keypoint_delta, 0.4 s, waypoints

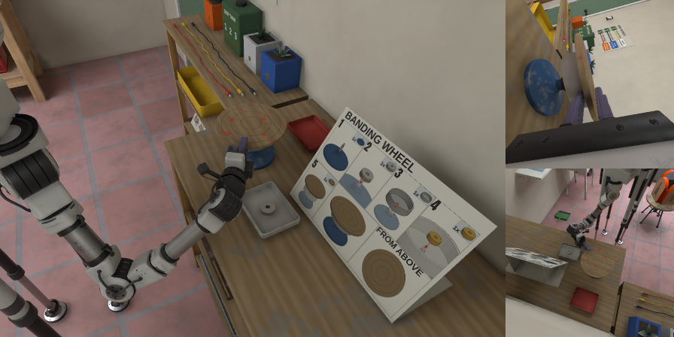R -28 641 737, 18 0 98, -1 -100 0, 22. Base. Camera 766, 0 71 71, 100 0 0

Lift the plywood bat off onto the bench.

R501500508502500499502500499 B500500500
